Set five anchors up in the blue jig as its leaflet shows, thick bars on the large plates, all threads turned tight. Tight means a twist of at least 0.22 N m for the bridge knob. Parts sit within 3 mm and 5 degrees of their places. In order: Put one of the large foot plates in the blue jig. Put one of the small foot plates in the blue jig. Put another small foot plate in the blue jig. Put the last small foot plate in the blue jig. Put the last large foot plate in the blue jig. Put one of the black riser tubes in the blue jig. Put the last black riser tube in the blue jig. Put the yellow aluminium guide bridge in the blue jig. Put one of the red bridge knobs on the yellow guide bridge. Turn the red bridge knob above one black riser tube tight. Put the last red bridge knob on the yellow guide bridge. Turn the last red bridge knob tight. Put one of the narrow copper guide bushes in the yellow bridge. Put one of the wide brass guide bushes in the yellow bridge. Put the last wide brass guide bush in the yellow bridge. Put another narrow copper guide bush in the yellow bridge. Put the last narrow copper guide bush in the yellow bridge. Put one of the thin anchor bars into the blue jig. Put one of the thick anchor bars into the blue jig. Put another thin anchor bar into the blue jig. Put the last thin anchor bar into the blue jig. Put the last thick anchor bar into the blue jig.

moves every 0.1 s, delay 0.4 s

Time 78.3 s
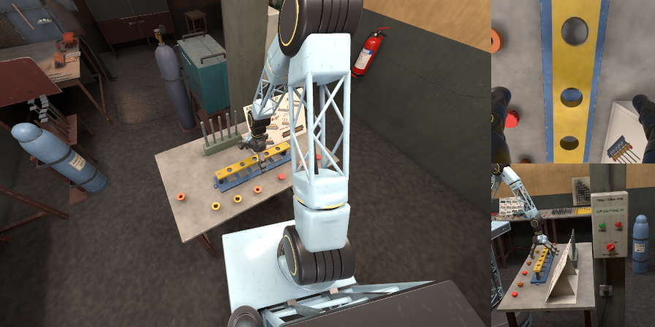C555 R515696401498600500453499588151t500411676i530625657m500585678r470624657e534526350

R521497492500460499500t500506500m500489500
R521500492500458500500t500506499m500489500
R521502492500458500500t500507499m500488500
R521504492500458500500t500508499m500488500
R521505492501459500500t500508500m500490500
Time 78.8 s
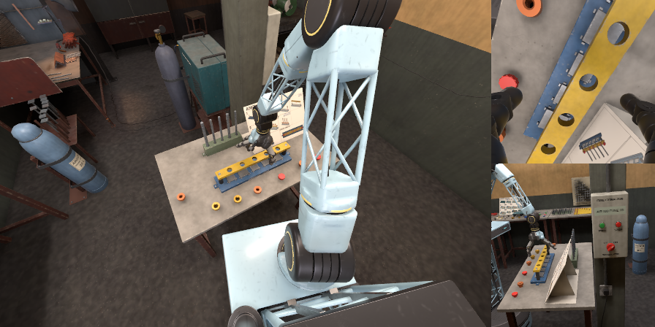C555 R522689398499600500417499555121t500425677i530625657m500569678r470625657e543521344

R522507491501462500500t500509500m500495500
R526509489500470500500t500509500m500497500
R530513488500479500500t500510500m500498500
R534521486500489500500t500505500m500499500
R535528486t500504500i500498502m500488499r500497502
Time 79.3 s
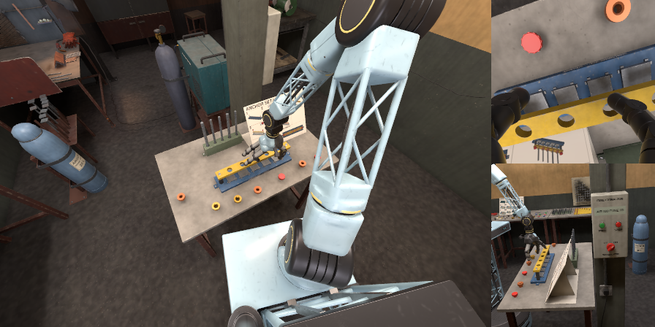C555 R534691393500600500402500479095t500434676i530625657m500553678r470625657e559521343

R529532488t500498500i500501500m500499500r500500501
R522531491t500501500m500501500
R512525494t500504500
R505517497501500499500
R502508499
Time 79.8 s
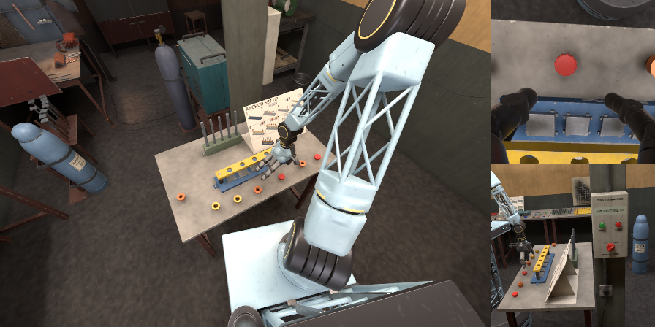C555 R550702386499600499412499453080t500443676i530624658m500547678r470623658e571526345

hold
R500500500
hold
hold
hold
